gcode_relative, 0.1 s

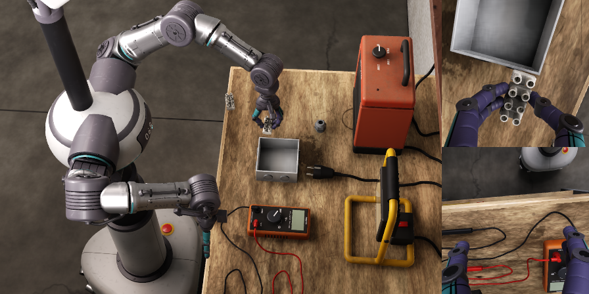R 305 -274 122, 0 0 -100, 0 100 0, 83, tips 0 -50 96, 8 49 97, -8 49 97. L 410 60 70, 3 -17 -99, -98 -18 0, 18, tips 0 16 96, 8 -11 97, -8 -15 97. Camera 483 -949 1492, -11 55 -83, 99 11 -6

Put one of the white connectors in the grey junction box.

T2 G91 G1 X-4.2 Y-15.4 Z3.0 A-0.1 B0.8 C3.8 S2.8
